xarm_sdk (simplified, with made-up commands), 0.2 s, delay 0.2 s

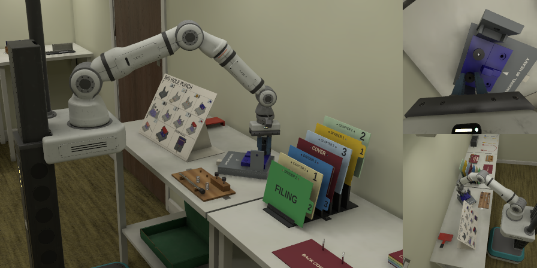R 679 -227 70, 0 0 -100, -95 32 0, 22. Base. Camera -389 -1879 850, 41 85 -34, 90 -43 0
arm.set_servo_cartesian([679.2, -227.2, 70.1, 180.0, 0.0, -108.6])
arm.set_gripper_position(167)
base.move(0.0, 0.0, 0.0)

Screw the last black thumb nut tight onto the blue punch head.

arm.set_servo_cartesian([679.3, -227.2, 69.9, 180.0, -0.1, -159.4])
arm.set_gripper_position(136)
base.move(0.2, 0.0, 0.0)
